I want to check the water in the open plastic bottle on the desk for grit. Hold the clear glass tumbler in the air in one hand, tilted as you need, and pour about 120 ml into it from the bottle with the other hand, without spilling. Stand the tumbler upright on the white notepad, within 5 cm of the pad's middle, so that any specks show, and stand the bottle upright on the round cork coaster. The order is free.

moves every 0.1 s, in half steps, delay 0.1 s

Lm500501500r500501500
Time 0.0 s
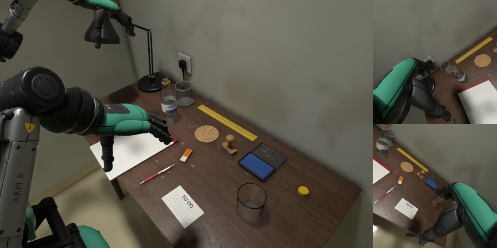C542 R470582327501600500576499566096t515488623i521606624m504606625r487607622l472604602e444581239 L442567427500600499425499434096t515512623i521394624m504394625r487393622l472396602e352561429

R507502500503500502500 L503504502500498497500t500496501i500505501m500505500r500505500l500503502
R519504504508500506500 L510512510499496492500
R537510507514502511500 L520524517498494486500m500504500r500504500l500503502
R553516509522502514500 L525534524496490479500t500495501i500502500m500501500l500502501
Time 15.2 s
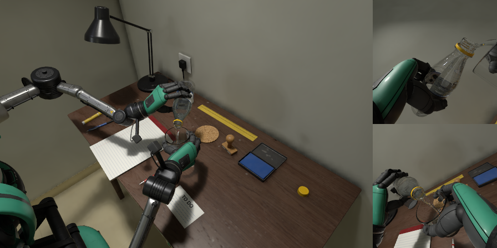C542 R485633380467532589594500535068t515508625i521591626m504592625r487592621l472591608e437659265 L492619412589531533463592514051t518489625i521424625m504421625r488422621l472412610e365607436

hold
hold
hold
L498494499503500500500e501492498
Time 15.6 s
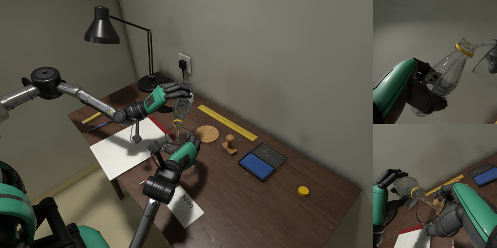C542 R485633380467532589594500535068t515508625i521591626m504592625r487592621l472591608e437659265 L492619412589531533463592514051t518489625i521424625m504421625r488422621l472412610e365607436

Le501490498
L498492499503500500500
L498496499503500500500
L497498500500500500500
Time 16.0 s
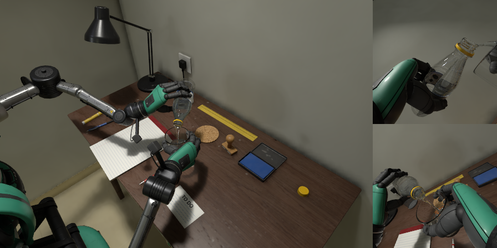C542 R485633380467532589594500535068t515508625i521591626m504592625r487592621l472591608e436658265 L492618412589530534463592515051t518489625i521424625m504421625r488422621l472412610e365605436

L499504502494500501500
L499516502482500501500
L499528502470500503500
L499526502469500504500
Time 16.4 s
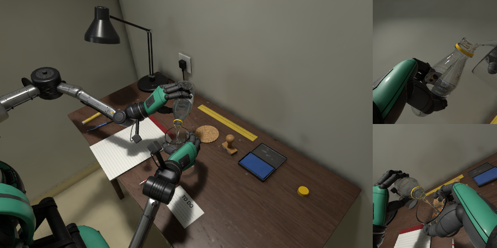C542 R485633380467532589594500535068t515508625i521591626m504592625r487592621l472591608e436658265 L492621412589534531462592507051t518489625i521424625m504421625r488422621l472412610e365607436

L499516502474500505500
L498504499486500502500
hold
L498498499500500500500
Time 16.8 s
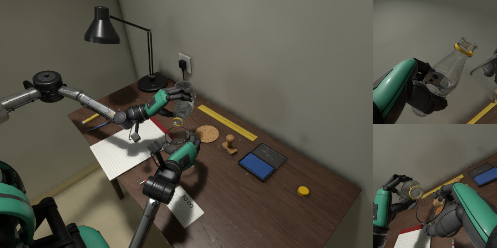C542 R485633380467532589594500535068t515508625i521591626m504592625r487592621l472591608e436658265 L492625412588541525460591493051t518489625i521424625m504421625r488422621l472412610e365610436

hold
hold
hold
hold
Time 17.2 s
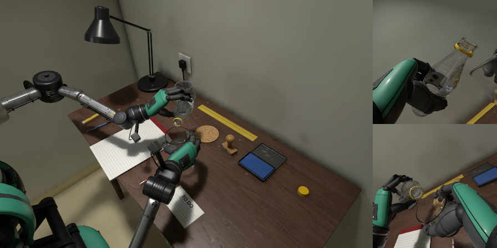C542 R485633380467532589594500535068t515508625i521591626m504592625r487592621l472591608e436658265 L492625412588541525460591493051t518489625i521424625m504421625r488422621l472412610e365610436

Rt503528496i499483500
hold
hold
hold
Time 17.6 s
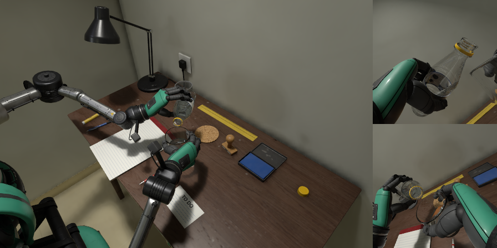C542 R485633380467532589594500535068t515508625i520591626m504592625r487592621l472591608e436658265 L492625412588541525460591493051t518489625i521424625m504421625r488422621l472412610e365610436

hold
hold
hold
hold
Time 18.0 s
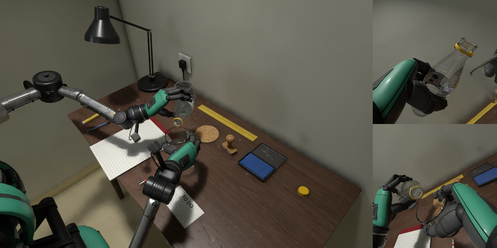C542 R485633380467532589594500535068t515508625i520591626m504592625r487592621l472591608e436658265 L492625412588541525460591493051t518489625i521424625m504421625r488422621l472412610e365610436

hold
hold
hold
hold
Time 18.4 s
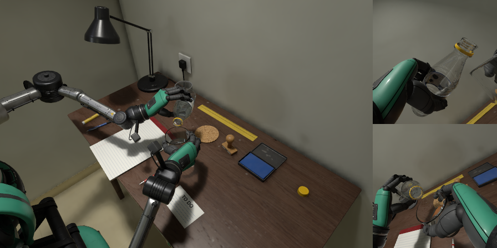C542 R485633380467532589594500535068t515508625i520591626m504592625r487592621l472591608e436658265 L492625412588541525460591493051t518489625i521424625m504421625r488422621l472412610e365610436

hold
hold
hold
hold
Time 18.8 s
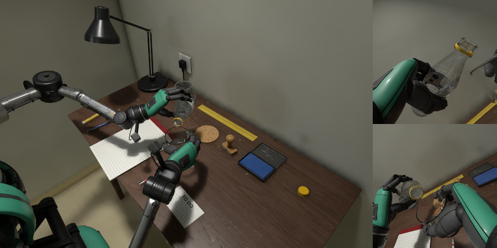C542 R485633380467532589594500535068t515508625i520591626m504592625r487592621l472591608e436658265 L492625412588541525460591493051t518489625i521424625m504421625r488422621l472412610e365610436

hold
hold
hold
hold
